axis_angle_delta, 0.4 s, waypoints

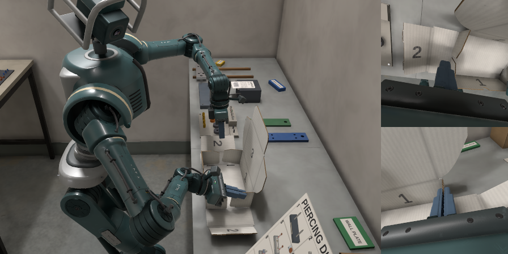R 466 -177 66, 93 6 -36, 5 -100 -3, 2. L 421 94 116, 9 -10 -99, -1 -99 10, 0. Base. Camera 291 -1036 889, 1 84 -55, 100 -1 0

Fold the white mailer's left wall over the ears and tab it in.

right position: 0.1 -0.1 -0.3; rotation: -0.08 -0.92 -0.38 0.8; gripper: 0.0
left position: 1.8 9.2 -3.6; rotation: -0.44 -0.89 -0.09 22.2; gripper: 0.0
base: 0.0 0.0 0.0
